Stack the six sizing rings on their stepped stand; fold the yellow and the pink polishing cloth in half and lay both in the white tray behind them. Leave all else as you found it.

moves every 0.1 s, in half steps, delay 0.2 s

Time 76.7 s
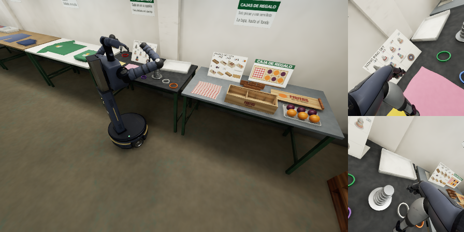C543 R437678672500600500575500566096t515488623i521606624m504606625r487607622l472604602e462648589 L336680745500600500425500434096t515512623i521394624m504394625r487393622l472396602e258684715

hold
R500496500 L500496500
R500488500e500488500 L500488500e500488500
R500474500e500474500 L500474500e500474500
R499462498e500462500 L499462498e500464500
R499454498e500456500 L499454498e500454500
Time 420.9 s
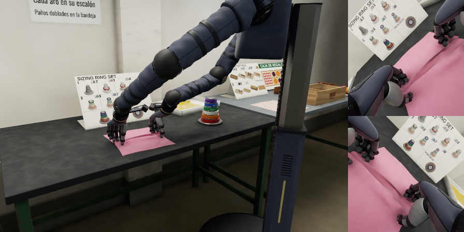C516 R480609546502600501434500575052t514513624i521575625m504584625r488576622l472579609e557542577 L441609521497600500543501410029t515472624i521428625m504427625r488433621l472430609e495517451

Rt501493500i500508500m500502500
Rl499502500 Lt500501500
Rt501493500i500505500l499502500 Li500501500
Rt501493500i500504500m500501501
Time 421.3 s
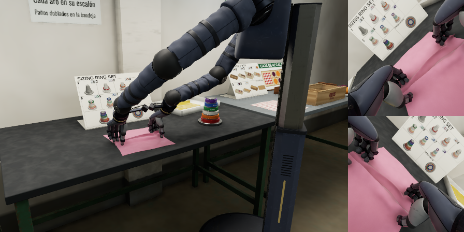C516 R480609547502600501434500575060t515511624i521585625m504586625r488587622l473587609e557542577 L441609521497600500542501409029t515472624i521428625m504428625r488433621l472431609e495517451

Rt501492500i499500500
Rt500499500i500495500m500497500r500497500l500497500 L502510496
Rt500501500 Lt500502500r500498500l500498500
Ri500495500 Lt500504500m500501500r500496500l500496500
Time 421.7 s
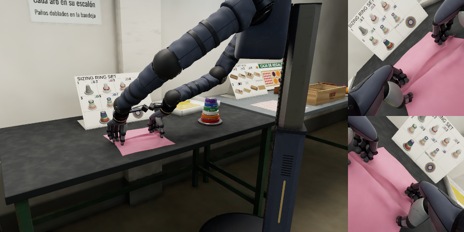C516 R480609547501600502434500575065t515508624i521589625m504586625r488587622l472589609e557542577 L441609521497600500542501409029t515472624i521428625m504428625r488433621l472431609e495517451

R502506501t500506500i500498500r500496500l500497500 Lt500504501m500502500r500496500l500496500
Rt501513499i500495500m500496500r500496500l500497500 Lt500504501
R502508501t501515499i500494500m500495500l500497500 L502512496t500504501i500502500m499502500
Rt501521497i500491499m500493499r500497500l500498500 Lt500501500i500500501m499500500r500502500l500502500
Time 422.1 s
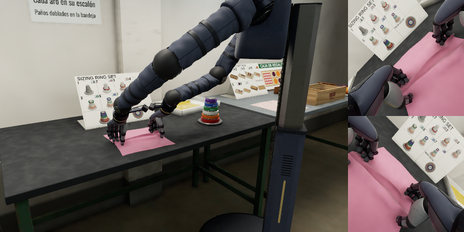C516 R480609547502600501434500575060t515510624i521584625m504585625r488583622l472584609e557542577 L441609521497600500543501409031t515474624i521429625m504428625r488430621l472428609e495517451

Rt501521496i500489499m500491499r500496500l500497500 Lt500496500i500502500m500501500r500504500l500504500
R498508504t501520496i500488499m500491499r500495500l500495500 L501510494t501492499i500503500m500502500
Rt501510498m500492499r500493500l500493500
Rt500502501m500494500r500493500l500493500 Li500504499m500503499r500502500l500502500
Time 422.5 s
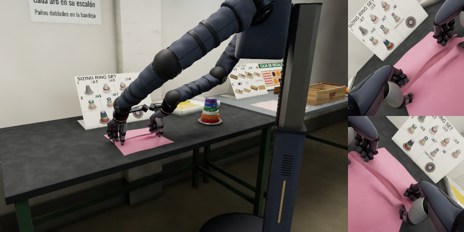C516 R480610547501600502434499575033t516531621i521578625m504578624r488578622l472581609e557542577 L441609521497600500543501409030t515474624i521429625m504429625r488432622l472430609e495517452

Rt500497502m500496500r500493500l500493500 Lt500498500r500502500l500502500
R504508497m500497501 Lt499500500m500502500
Rr500496500l500496500 Lt499503500i500503500r500499500l500499500
R503508499t500503499i500491499m500497500l500497500 Lt499508501r500496500l500496500
